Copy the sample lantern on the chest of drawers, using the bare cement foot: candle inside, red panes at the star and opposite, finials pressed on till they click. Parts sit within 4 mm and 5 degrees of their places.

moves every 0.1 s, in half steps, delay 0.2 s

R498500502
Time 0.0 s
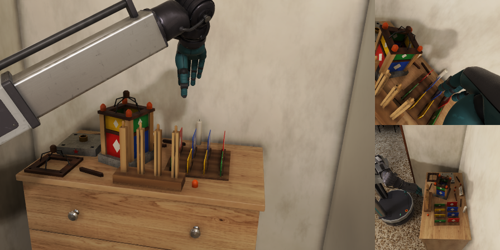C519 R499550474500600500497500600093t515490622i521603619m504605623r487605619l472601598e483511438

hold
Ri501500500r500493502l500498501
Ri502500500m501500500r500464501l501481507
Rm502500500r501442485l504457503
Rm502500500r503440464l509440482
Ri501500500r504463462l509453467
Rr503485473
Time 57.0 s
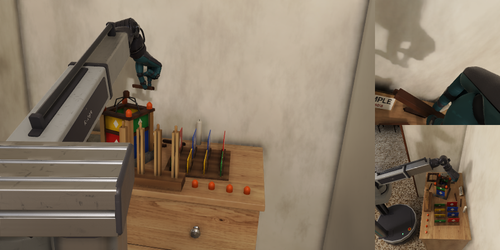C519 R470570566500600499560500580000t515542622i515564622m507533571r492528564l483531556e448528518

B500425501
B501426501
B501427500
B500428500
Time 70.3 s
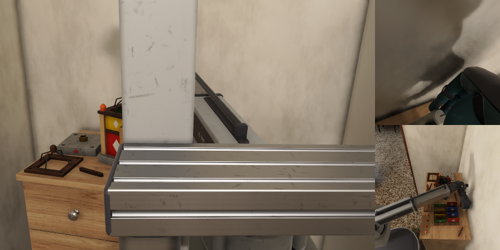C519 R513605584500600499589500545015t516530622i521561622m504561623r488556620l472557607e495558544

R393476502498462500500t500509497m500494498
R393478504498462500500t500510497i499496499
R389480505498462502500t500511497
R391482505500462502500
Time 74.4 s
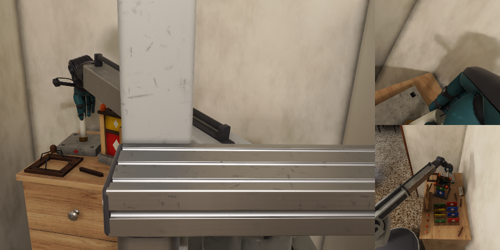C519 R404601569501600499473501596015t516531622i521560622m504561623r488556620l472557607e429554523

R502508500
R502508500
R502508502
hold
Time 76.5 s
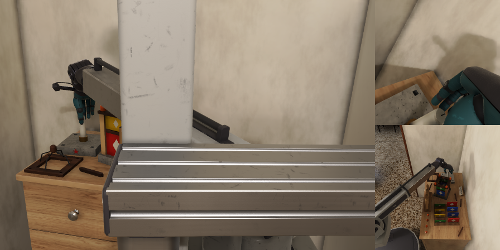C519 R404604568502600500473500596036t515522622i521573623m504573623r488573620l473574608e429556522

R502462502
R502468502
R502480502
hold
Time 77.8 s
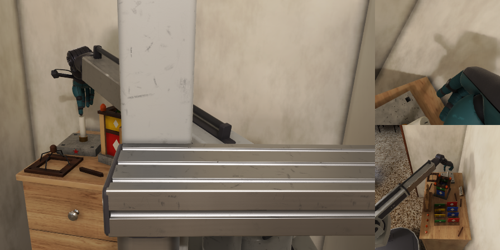C519 R404593568502600500473500596056t515500624i517596621m505547605r489547605l476553603e429547522

Rm501497493l502497490
Rr500499498
R505498491t500504500i500497501m500499496r500499499l502499495
R509494472500504500500t500507500i500494502
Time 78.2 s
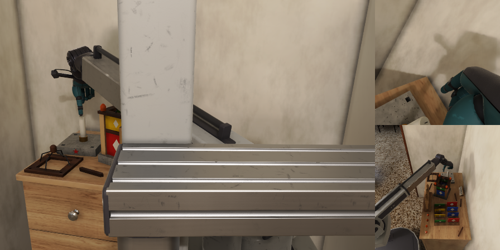C519 R404593568502600500473500596065t515490622i515603619m506537589r491532579l480533575e429547522

R517486448500508500500t500510500i500491503
R526480425500512500500t500510500i500490503
R533478409500514500500t500511500i500490502
R538476404500516500500t500511500i500490502
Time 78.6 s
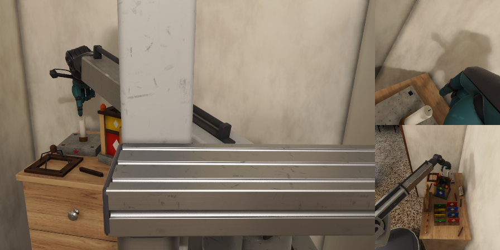C519 R406592563502600500476500597055t515497622i515597620m506536587r491531578l481532571e430546516

R542476403500518500500t500510500i500489501
R546476405498518500500t500508500i500489501
R553474410498516498500t500506500i500489500
R558474413498516498500t500505500i500497500
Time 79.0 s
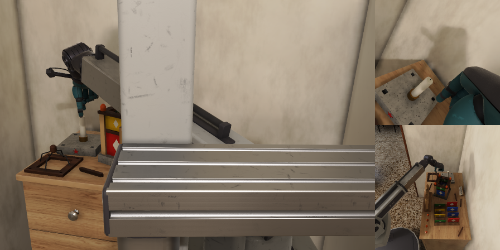C519 R414587540501600501489499599033t515511622i515582623m506536587r491531578l482532571e436543496

R565474420498518500500t500505500i500501500
R575476426498518500500t500506500i500499500
R584476435498516498500t500497500i500494500
R590478444498516498500t500502499i500489499m500499498r500500497l501500498
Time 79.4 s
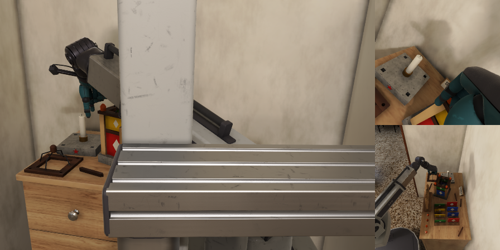C519 R427581522500600501501499600024t515518622i515577623m506536587r491531578l482532571e445539478

R593480451498516498500t500499500i500499500m500500501r500500499l501500500
R592486456498516498500t500504500m500500501
R577498464500514498500r500500501
R549514477500508498500
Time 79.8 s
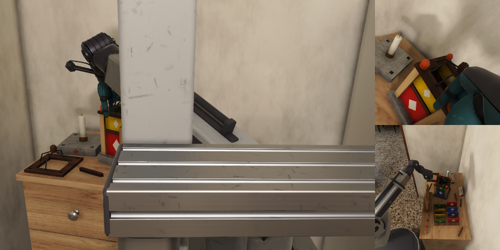C519 R445577510501600500512500599019t515519622i516570623m506536587r491531577l482532570e459536465

R525518490498504498500
hold
hold
hold
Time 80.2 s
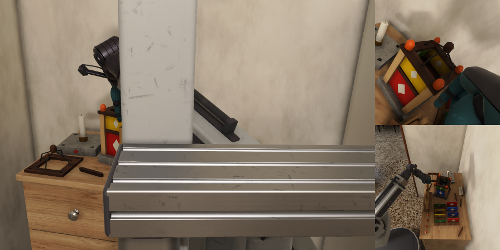C519 R454579505501600500518500598018t515521622i516573623m506536587r492531578l482532571e468538459

hold
R503514504t500502500i500495500
R503530504t500506500i500492500
R502542502i500492499
R502544502t500505500i500494499
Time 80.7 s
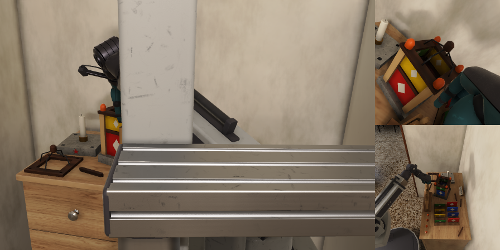C519 R454580505501600500518500598017t515522622i516572623m506536587r492531578l482532571e468539459

R502542502t500505500
R503532504t500505500i500500501
R502518502t500505500
R502506502500502502500t500505500i500503501
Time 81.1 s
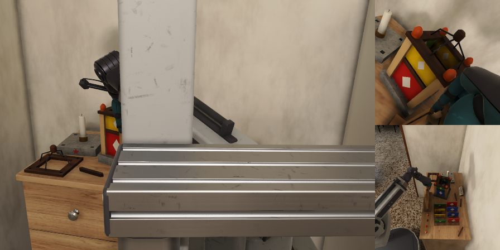C519 R454589505502600500518500598006t515528622i516563622m506536587r492531578l482532571e468546459

Rt500503499i499500500m500500499
R503500504500500500500t500506497i500494499m500499497r500499497l501500498
Rt501510496i502488498m500498496r500499496l502499496
Rt501509497i502490498m500498496r500499496
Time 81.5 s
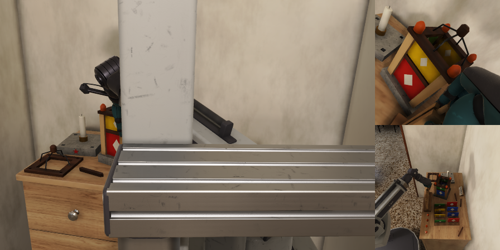C519 R454592505501600500519500598003t515533622i515566623m506536587r492531578l482532571e468548459

Rt501512497i502489498m500498496r500499496l502499496
R502500502m500498496r500499496l501499496
Rt501513496m501499496r500499496l501499496
Rm501499496r500499496l501500496
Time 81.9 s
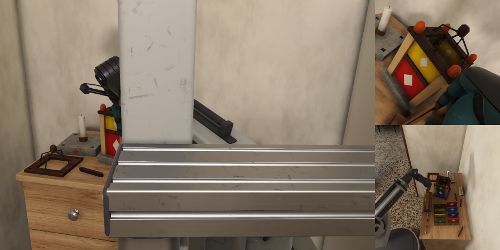C519 R454592505501600500519500598001t515533622i516563622m506534582r492530574l483531566e468548459

Rm500499496r500499496l501500497
Rm500499496r500499496l501500497
R502496502m500499496r500499496
R502482502
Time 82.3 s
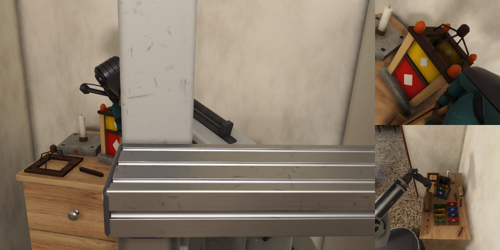C519 R454592505501600500519500598000t515533622i516563622m507532577r492529570l483530561e468548459

R503468504m500500497r500500497l500501499
R499456506
R492452510
R464466527t502513496m500501498r500501497l500500499
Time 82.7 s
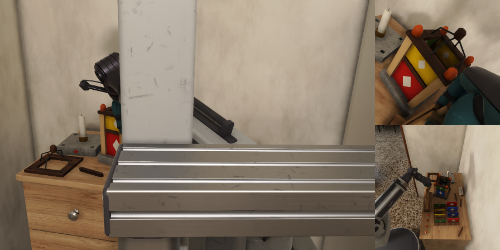C519 R454588505501600500519500598000t515533622i516563622m507532573r492528567l483530558e468546459

R437484545498498502500
R420494556498496502500
R419496559t502514495i501489497m500500499
R419498561500498502500
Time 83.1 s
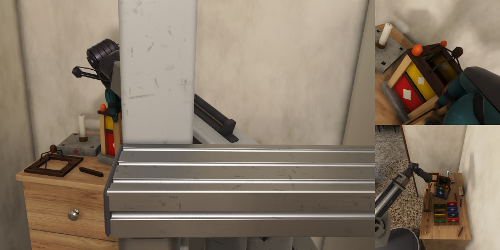C519 R447581510501600499518501598000t515533622i516563622m507533571r492529564l483531557e461539465

R420496563
R424496568500496502500
R434496576
R453496589
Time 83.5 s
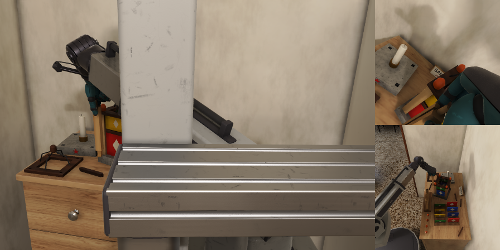C519 R429580522500600499517501599000t516534622i516563622m507533570r492529564l483531556e445537477

R470494597500498502500
R488498597
R501506589502498502500
R506520558
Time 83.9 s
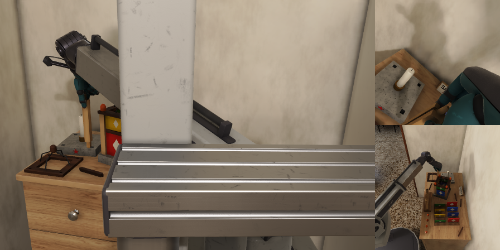C519 R417579540500600498515502599000t516534622i516563622m507533570r492529564l483531556e433535494

R504528526
R503520508
hold
hold
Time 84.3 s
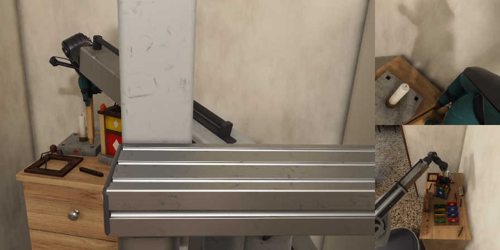C519 R417583552500600498514502599000t516534622i516563622m507533570r492529564l483531556e433538506

hold
R504500499500496500500
R504500499500490500500
R504502499500490500500
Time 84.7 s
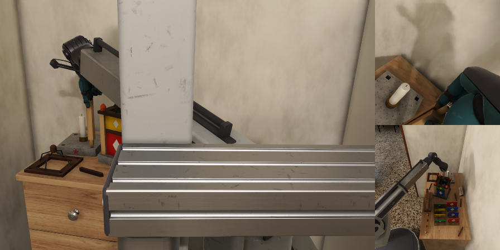C519 R417584553500600499513501599000t516534622i516563622m507533570r492529564l483531556e433539506

R502506502
R500508502
R502510502
R502510500
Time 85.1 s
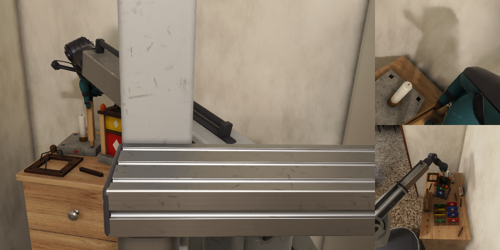C519 R417585552500600499508501600000t516534622i516563622m507533570r492529564l483531556e434540505

R502510502
R502508502
R502508502
R502510502
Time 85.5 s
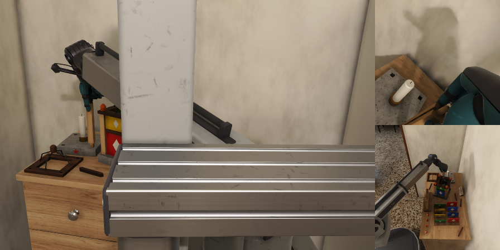C519 R417587552500600499508501600000t516534622i516563622m507533570r492529564l483531556e434542505

R502510502
R502510502
R502510502
R502510502
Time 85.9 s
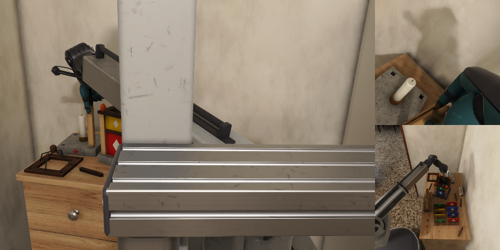C519 R417589552500600499508501600000t516534622i516563622m507533570r492529564l483531556e434544505

R502510502
R502506502
R502502502
hold
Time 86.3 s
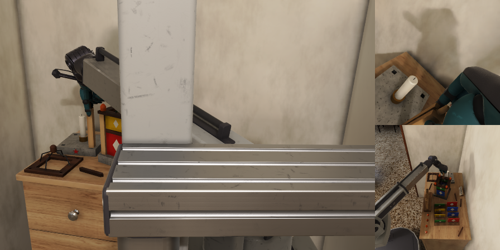C519 R417592552500600499508501600000t516534622i516563622m507533570r492529564l483531556e434546505

hold
R502502502t500506498i501494499
Rt500499500i500499500r500500501
R502504500i500501500r500500499
Rt500499500r500500499
R502500502t500499500i500501500r500500499
Rt500499500
Rt500496500i500504500
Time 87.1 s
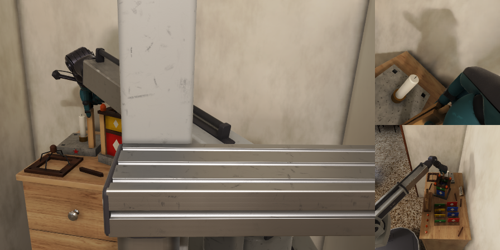C519 R417592552500600499508501600002t516532622i516565623m507533570r493529564l483531556e434547505

hold
Rt500495500i500504500m500500503r500500503l500501504
Rt500496500m500502511r499501507l500500505
Rm500501508r499500505l500501509
R502498502m500500508r499502509l500500505
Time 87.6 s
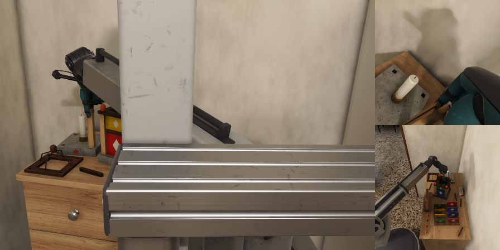C519 R417592552500600499508501600008t515528622i516569623m507533570r493529565l483531557e434547505

R502484502t500497500i500503500m499501506l500500506
R502466502r499502506l500500505
R502452502m500501503l500502505
R502446502m500501503l500501502
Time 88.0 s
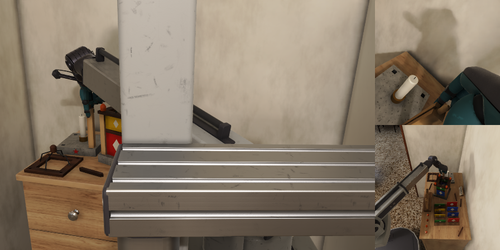C519 R417591552500600499508501600013t515525622i516571623m507533582r492530575l482531565e434546505

R504440501t500499500i499500500m500501502l500501502
R508438499
R530430495m500501501
R553426489m500501501
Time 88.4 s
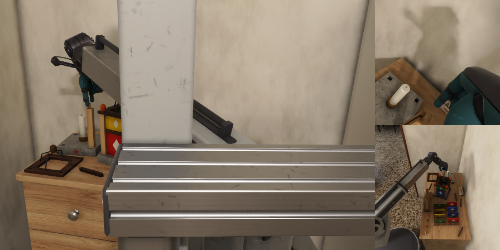C519 R417582552500600499508501600016t515523622i516573623m507535585r491532578l482532569e434536506

R578438482500502500500
R596456477
R605472474
R607482473
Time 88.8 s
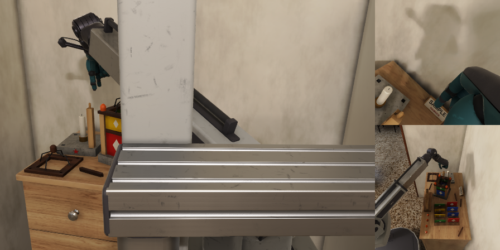C519 R425567550500600499508501600017t515522622i515573623m506536586r491532578l482532570e443524503

R609492473500502498500
R609498473
R609500473
R607498475498502500500
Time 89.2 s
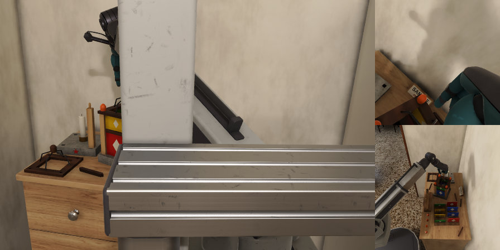C519 R449561544500600500509500600017t515522622i515573623m506536587r491532578l482532570e463521496

R607500475
R609500475500502498500
R605500474500502498500
R599500477
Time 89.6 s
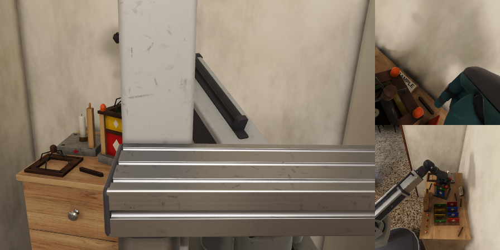C519 R472561538499600499510501599017t515522622i515573623m506536587r491532578l482532570e483522490

R580500482500502498500
R557498488
R530500495
R512500500
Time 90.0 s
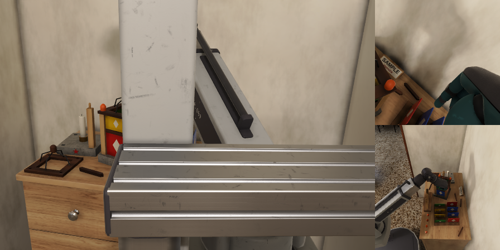C519 R492561532499600500511500599017t515522622i515573623m506536587r491532578l482532570e500523483

hold
hold
hold
hold
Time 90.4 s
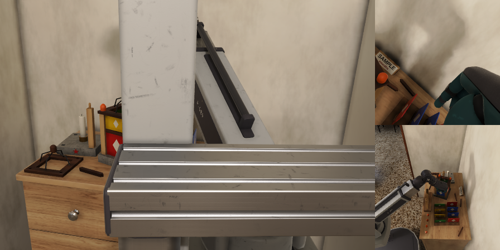C519 R496561532500600500512500599017t515522622i515573623m506536587r491532578l482532570e503523482

R500502502
hold
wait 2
B500501500
B500506500
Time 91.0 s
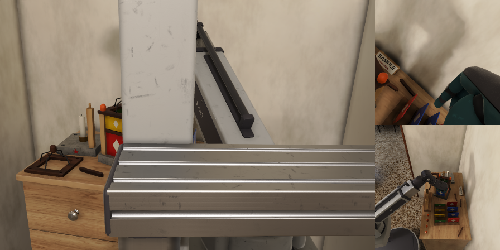C519 R496561532500600499512500599017t515522622i515573623m506536587r491532578l482532570e503523483

B500513500
B501520500
B501526500
B501533500
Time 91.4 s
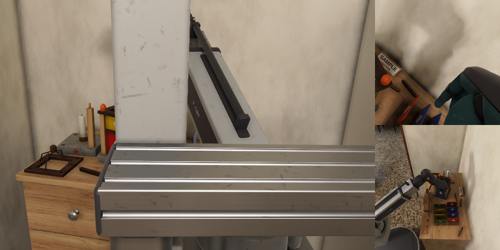C519 R493561531500600499512501599017t515522622i515573623m506536587r491532578l482532570e500523482

B502539500
B502545500
B502550499
B502555499
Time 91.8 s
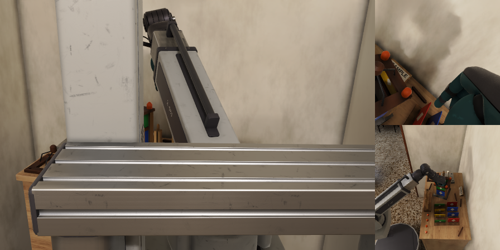C519 R478561531500600500512500599017t515522622i515573623m506536587r491532578l482532570e486523482

B502559500
B502563500
B502565500
B503566499
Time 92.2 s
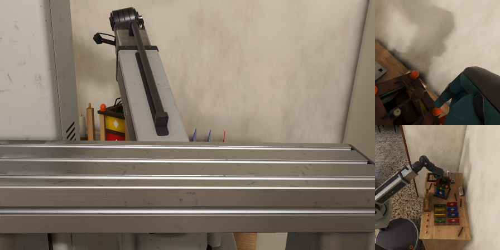C519 R454561531500600499512501599017t515522622i515573623m506536587r491532578l482532570e464523482

B503567499
B503568500
B502568500
B502565500
